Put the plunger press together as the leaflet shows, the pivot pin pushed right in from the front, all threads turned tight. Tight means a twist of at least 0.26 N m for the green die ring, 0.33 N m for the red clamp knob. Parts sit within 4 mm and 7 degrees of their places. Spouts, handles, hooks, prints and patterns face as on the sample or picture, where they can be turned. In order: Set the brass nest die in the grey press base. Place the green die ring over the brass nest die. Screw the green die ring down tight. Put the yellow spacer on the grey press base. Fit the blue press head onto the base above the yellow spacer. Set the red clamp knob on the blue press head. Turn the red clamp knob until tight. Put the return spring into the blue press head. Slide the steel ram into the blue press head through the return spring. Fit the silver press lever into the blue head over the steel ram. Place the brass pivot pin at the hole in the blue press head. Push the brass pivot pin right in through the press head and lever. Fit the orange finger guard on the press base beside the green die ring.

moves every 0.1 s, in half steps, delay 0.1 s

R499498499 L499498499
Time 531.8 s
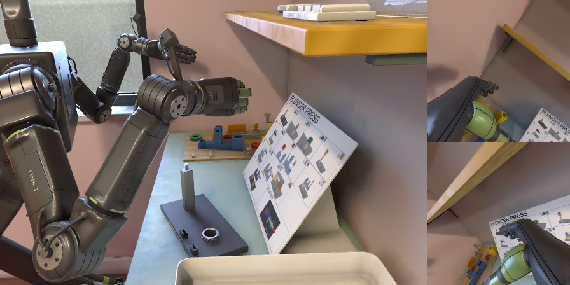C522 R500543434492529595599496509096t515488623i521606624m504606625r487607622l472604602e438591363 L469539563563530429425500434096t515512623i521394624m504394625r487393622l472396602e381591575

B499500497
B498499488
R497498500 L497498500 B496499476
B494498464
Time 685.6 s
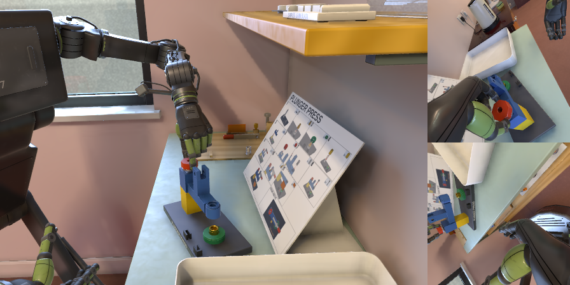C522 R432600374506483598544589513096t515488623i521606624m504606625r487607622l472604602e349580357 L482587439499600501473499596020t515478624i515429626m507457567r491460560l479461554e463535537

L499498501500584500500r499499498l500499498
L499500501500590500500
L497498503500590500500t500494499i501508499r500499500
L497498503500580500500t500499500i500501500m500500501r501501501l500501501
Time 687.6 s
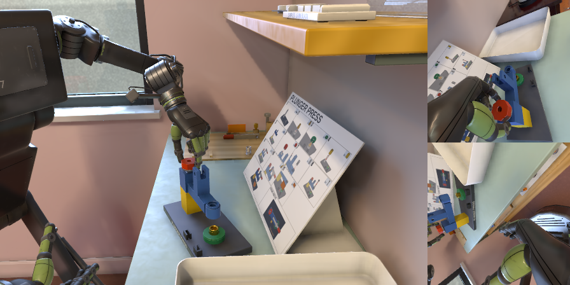C522 R432600374506483598544589513096t515488623i521606624m504606625r487607622l472604602e349580357 L481587439499600500424499565025t515481625i515425626m507457574r490460566l479461560e460548532

Lt500496500i500502499
Lt500499500i500504499
L497500503501508501500t500495499i500509498m500500499l500500499
L499498501501534501500t500491498i501514497m500500497r500500497l500500497
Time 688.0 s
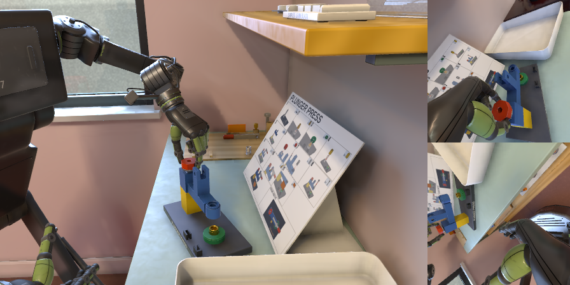C522 R432600374506483598544589513096t515488623i521606624m504606625r487607622l472604602e349580357 L482587439499600500421499561022t515479625i515427626m507457574r490460566l479461560e460549531

L499498501500560500500t500489497i502517496
L497498503500576500500m500500497r500500497
L497498503499584501500i502515497m500500497r500500497l501499497
L497498503499588501500m500500497
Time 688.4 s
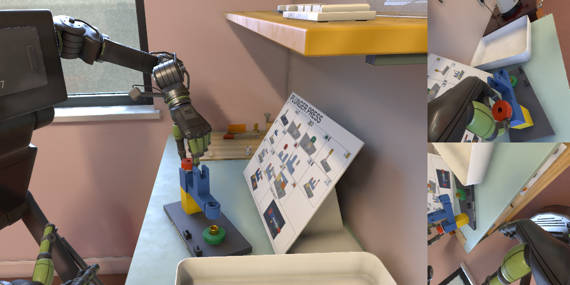C522 R432600374506483598544589513096t515488623i521606624m504606625r487607622l472604602e349580357 L482588439499600501450498586020t515478624i515429625m507457571r490460563l479461557e460545535

L497498503499588501500m500500497r500500497
L500498503500590500500m500500497r500499497l500500498
L500498503500596500500
L499498501499594501500t500494499i502509498r500500499l500500499
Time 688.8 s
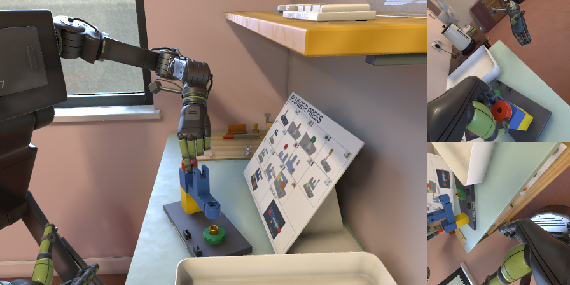C522 R432600374506483598544589513096t515488623i521606624m504606625r487607622l472604602e349580357 L481587439499600501512499599020t515478624i514429626m507457567r490460559l479460554e462542532

L499498501499584501500t500499500i500502500m500500501r500501501l500500501
L499498501500564500500t500502500i500498500m500500502e518492447
L499498501500532500500t500503500i500496500
L497498503500498500500t499507500i500492500m500500502r500500502l501500501
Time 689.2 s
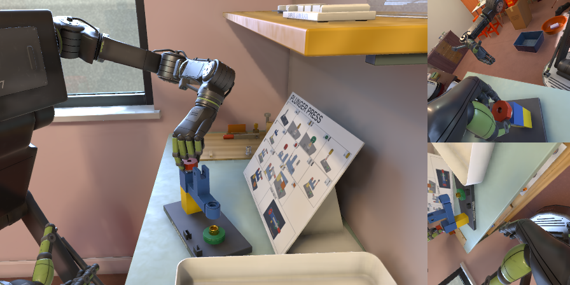C522 R432601374506483598544589513096t515488623i521606624m504606625r487607622l472604602e349580357 L482587439499600500567501574022t516479624i514427626m507457567r490460559l478460554e467542520

L497496503500464500500m500500504r500499504l501501502
L500498503500436500500t499504500i500496500m500500504l501502503
L500498503500416500500t500501500i501500500m500500504r500499503
L499498501500408500500r500500502l500500502
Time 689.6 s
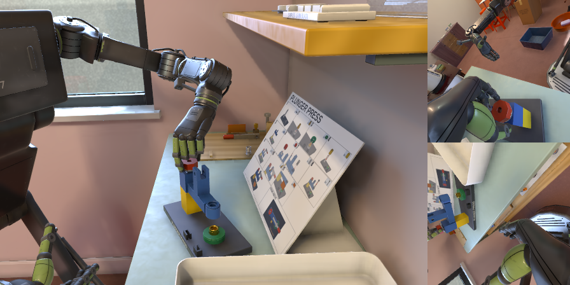C522 R432600374506483598544589513096t515488623i521606624m504606625r487607622l472604602e349580357 L482587439499600501549500587032t515485624i514420626m507457571r491460563l479461556e465542525

L497498500499408499500m500500502r500500502
L497498500499410499500l500500501e480516531
L496498501500408500500l500500501e474554505
L499498501500402500500t500499500i500501500l500500501e476566484
